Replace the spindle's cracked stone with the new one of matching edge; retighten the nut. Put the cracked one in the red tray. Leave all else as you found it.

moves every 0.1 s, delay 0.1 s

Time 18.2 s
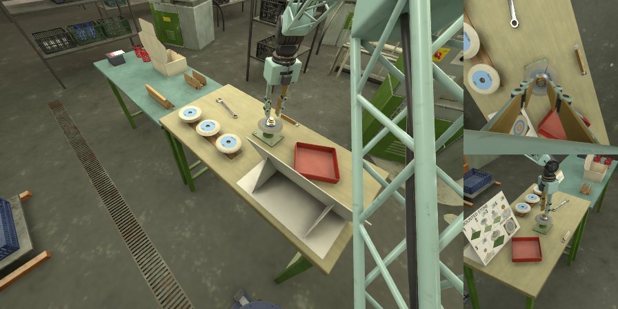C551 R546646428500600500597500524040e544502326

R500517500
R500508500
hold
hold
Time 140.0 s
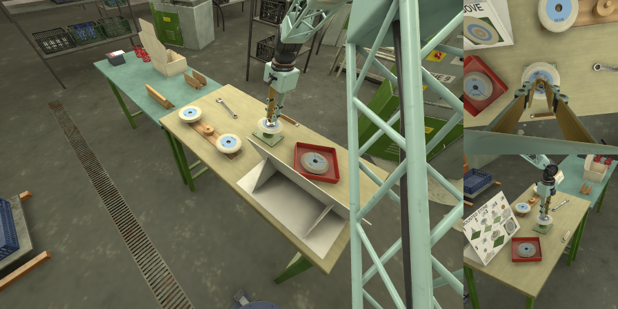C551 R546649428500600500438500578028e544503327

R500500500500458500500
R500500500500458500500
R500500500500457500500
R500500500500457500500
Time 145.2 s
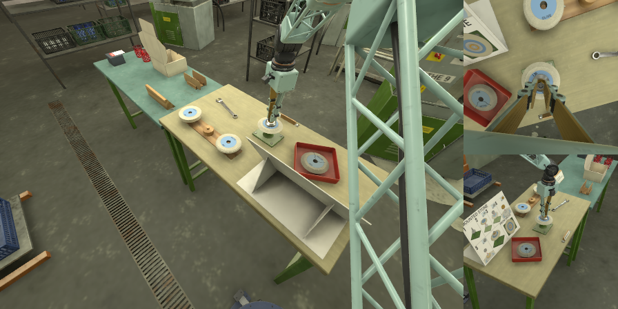C551 R546650428500600500484500599018e544504327

R500500500500543500500
R500500500500543500500
R500500500500543500500
R499500500500543500500
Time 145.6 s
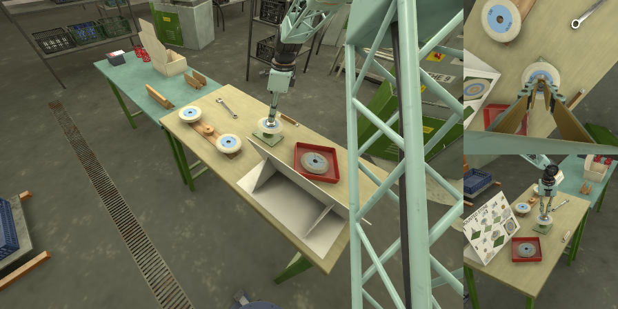C551 R546650428500600500545500589018e544504327

R499500500500543500500
R500500500500543500500
R500500500500543500500
R500500500500540500500
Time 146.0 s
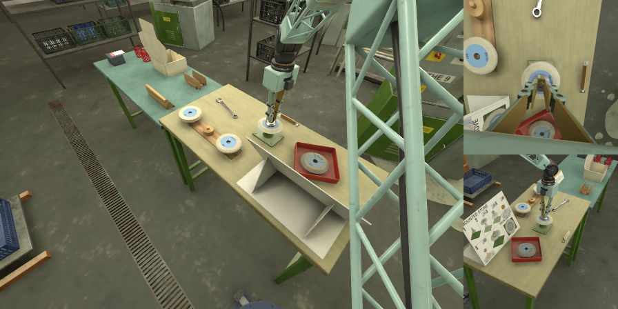C551 R546650428500600500589500546018e544504327

R500500500500525500500
R500500500500510500500
hold
hold
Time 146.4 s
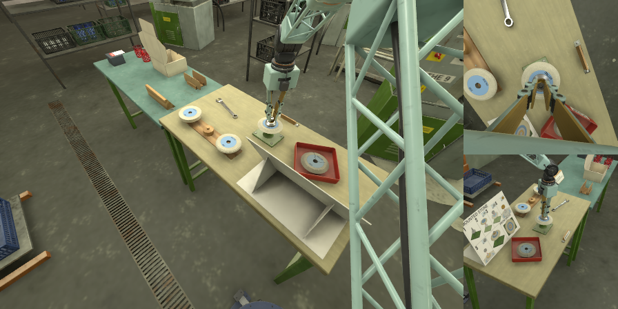C551 R546650428500600500599500517018e544504327

R500500500500500500510
hold
hold
hold
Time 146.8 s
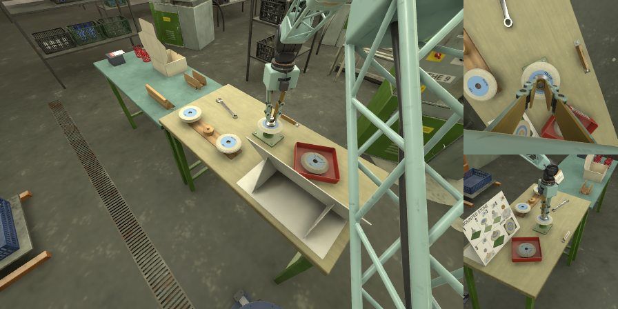C551 R546650428500600500599500517028e544504327

R500500500500497500500
R500500500500482500500
R500500500500467500500
R500500500500458500500
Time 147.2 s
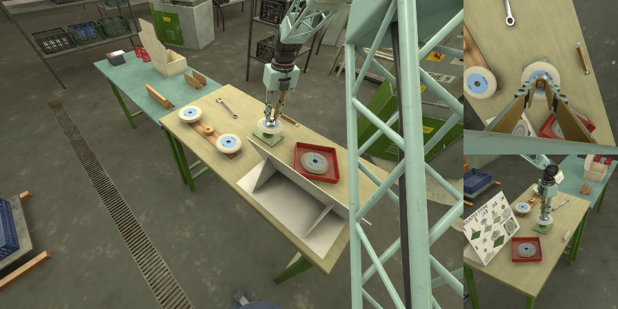C551 R546650428500600500594500533028e544504327

R500500500500457500500
R500500500500457500500
R500500500500457500500
R500500500500457500500
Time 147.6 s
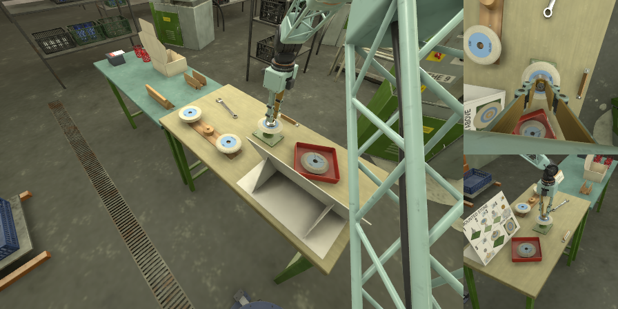C551 R546650428500600500557500582028e544504327

R500500500500457500500
R500500500500457500500
R500500500500457500500
R500500500500457500500
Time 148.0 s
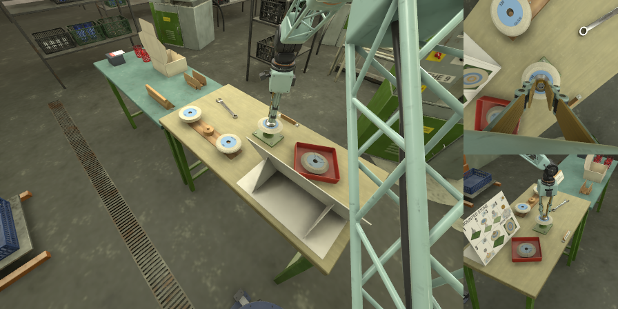C551 R546650428500600500499500600028e544504327

R500500500500457500500
R500500501500458500500
R500500501500458500500
R500500500500457500500
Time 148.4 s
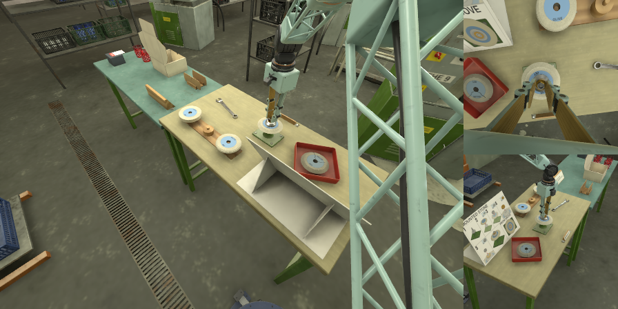C551 R546650428500600500441500581028e544504327

R500500499500457500500
R500500500500457500500
R500500500500457500500
R500500500500457500500
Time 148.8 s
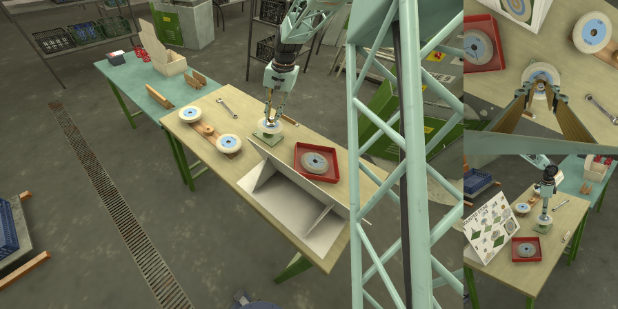C551 R546650428500600500405500530028e544504327

R500500500500458500500
R500500500500458500500
R500500500500457500500
R500500500500457500500
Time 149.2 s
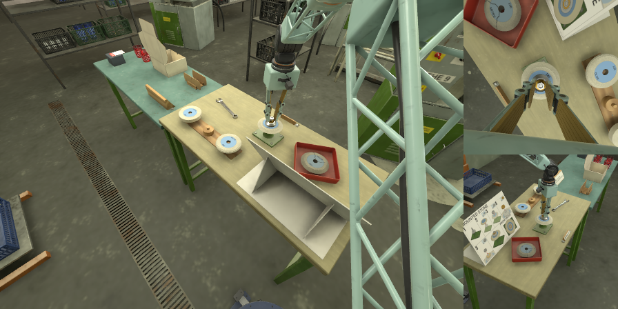C551 R546650428500600500405500470028e544504327

R500500500500457499500
R500500500500457499500
R499499500500457500500
R500500500500457500500
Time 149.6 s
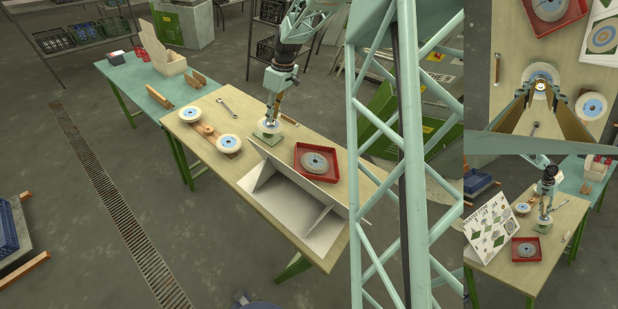C551 R546650428500600500441500419028e544504327

R500501500500457500500
R500500500500458500500
R500500500500457500500
R500500500500457500500
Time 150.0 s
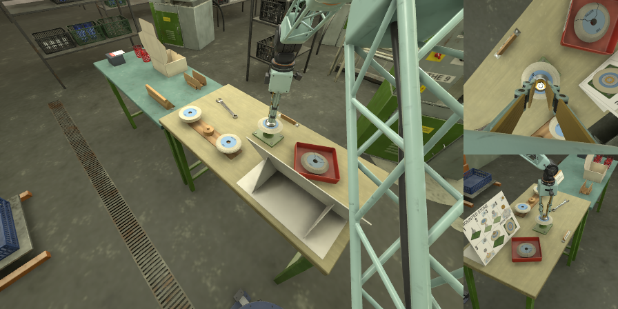C551 R546650428500600500499500400028e544504327

R500500500500457500500
R500500500500457500500
R500500500500465500500
R500500500500482500500
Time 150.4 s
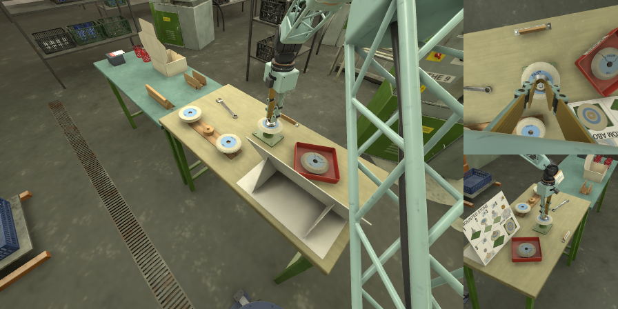C551 R546650428500600500557500418028e544504327

R500500500500495500500
hold
R500500500500501500483
hold
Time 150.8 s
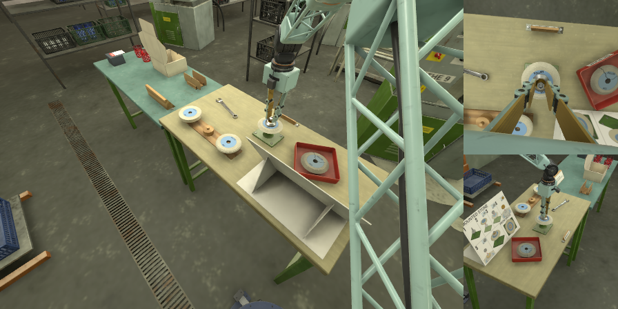C551 R546650428500600500565500424028e544504327

R500500500500500500500
hold
hold
hold
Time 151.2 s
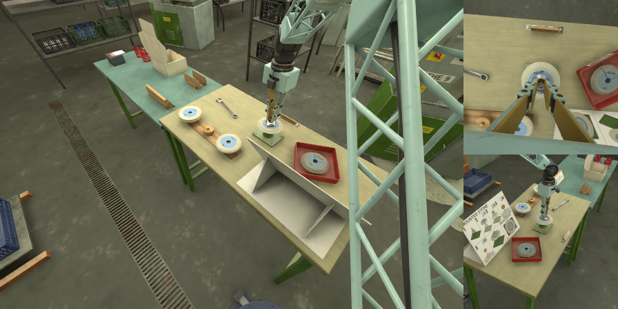C551 R546650428500600500564500424018e544504327

R500500500500508500492
R500500500500524500500
R500500500500537500500
R500500500500543500500
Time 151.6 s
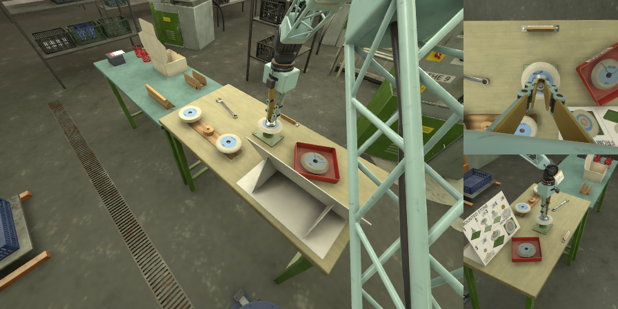C551 R546650428500600500546500411018e544504327

R500500500500543500500
R500500500500543500500
R500500500500543500500
R500500500500543500500
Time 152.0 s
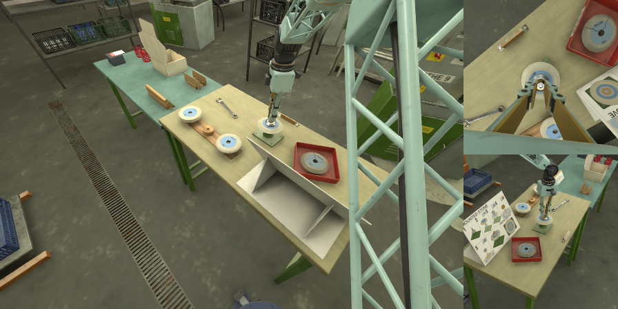C551 R546650428500600500485500401018e544504327

R500500500500542500500
R500500500500542500500
R500500500500543500500
R500500500500543500500
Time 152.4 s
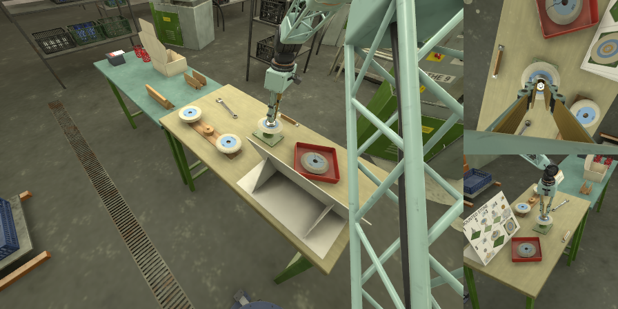C551 R546650428500600500431500428018e544504327

R500500500500543500500
R500500500500543500500
R500500500500543500500
R500500500500543500500
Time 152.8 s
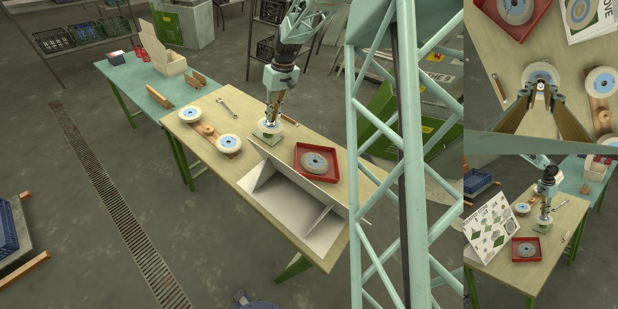C551 R546650428500600500402500482018e544504327

R500500500500543500500
R500500500500543500500
R500500500500543500500
R500500500500543500500
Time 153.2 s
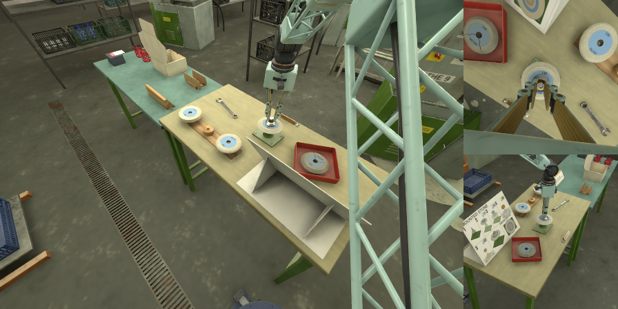C551 R546650428500600500410500543018e544504327

R500500500500542500500
R500500500500542500500
R500500500500543500500
R500500500500543500500
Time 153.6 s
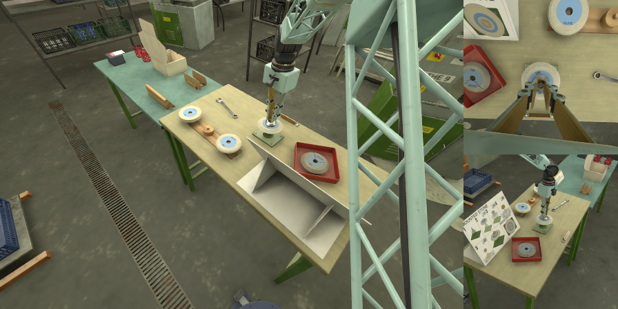C551 R546650428500600500452500588018e544504327

R500500500500543500500
R500500500500543500500
R499500500500543500500
R499500500500543500500
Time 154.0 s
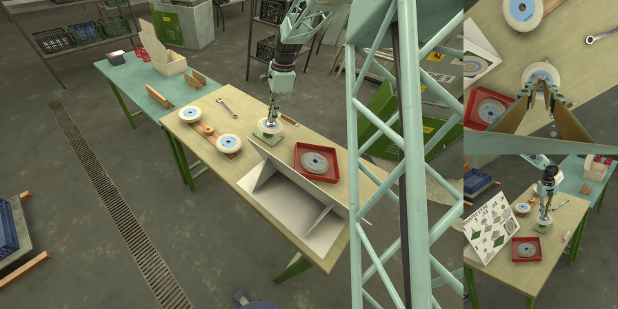C551 R546650428500600500512500599018e544504327

R500500500500543500500
R500500500500543500500
R500500500500542500500
R500500500500543500500
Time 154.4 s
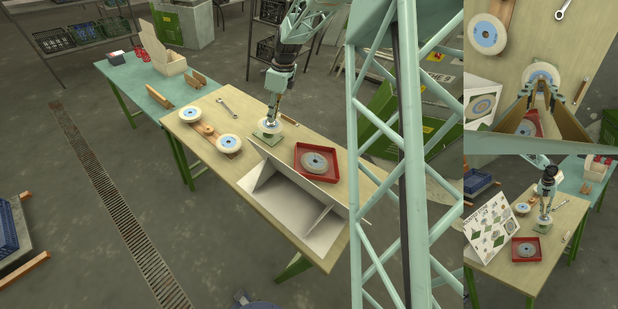C551 R546650428500600500568500573018e544504327

R500500500500543500500
R500500500500542500500
R500500500500529500500
R500500500500512500500
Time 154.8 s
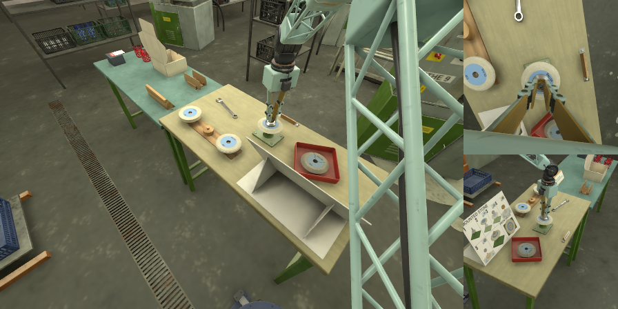C551 R546650428500600500598500522018e544504327

hold
hold
R500500500500500500510
hold
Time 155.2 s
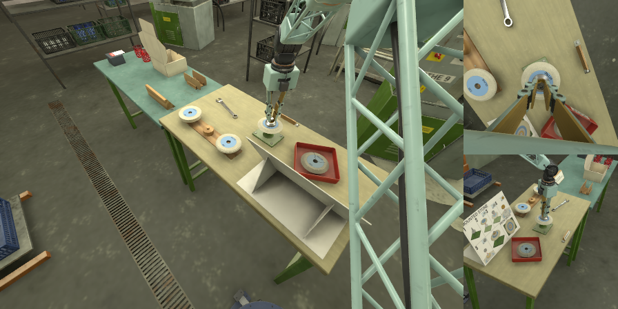C551 R546650428500600500598500517018e544504327

hold
hold
R500500500500493500500
R500500500500478500500
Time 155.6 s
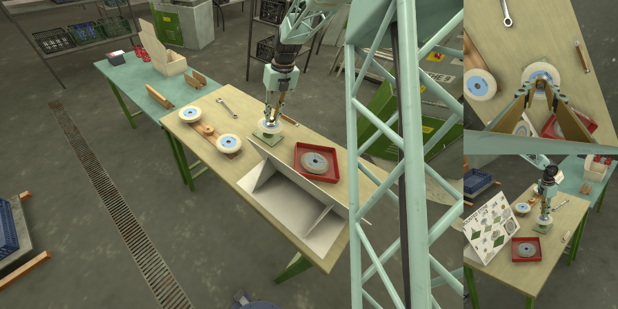C551 R546650428500600500598500521028e544504327

R500500500500464500500
R500500500500457500500
R500500500500456500500
R500500500500457500500
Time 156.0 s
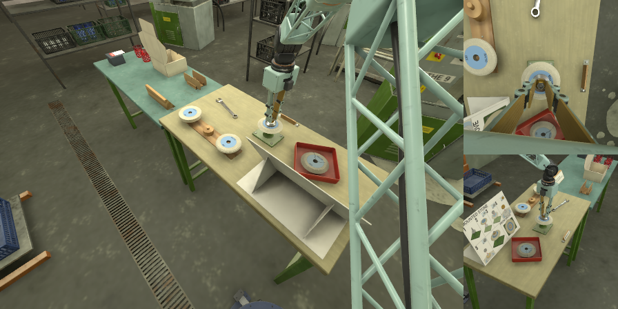C551 R546650428500600500571500570028e544504327

R500500500500457500500
R500500500500457500500
R500500500500457500500
R500499500500458500500
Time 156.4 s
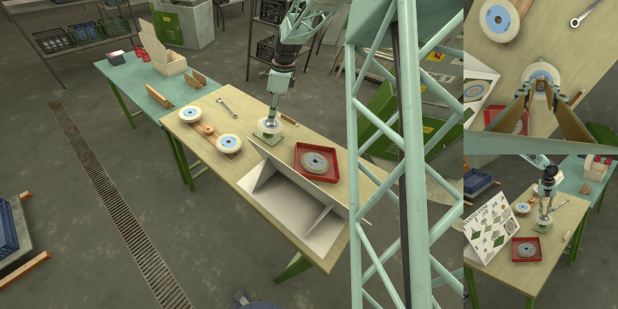C551 R546650428500600500517500599028e544504327

R500499500500457500500
R500500500500457500500
R500501500500457500500
R500500500500458500500
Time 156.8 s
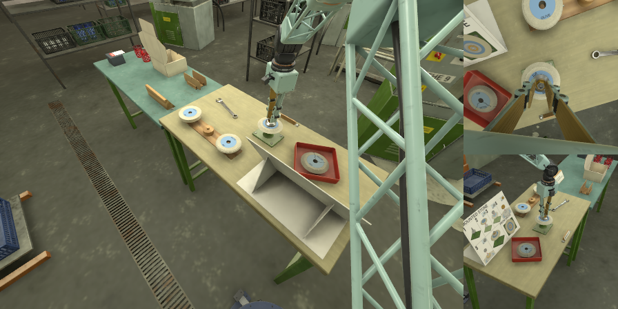C551 R546650428500600500456500590028e544504327

R500500500500458500500
R500500500500457500500
R500500500500457500500
R500500500500457500500
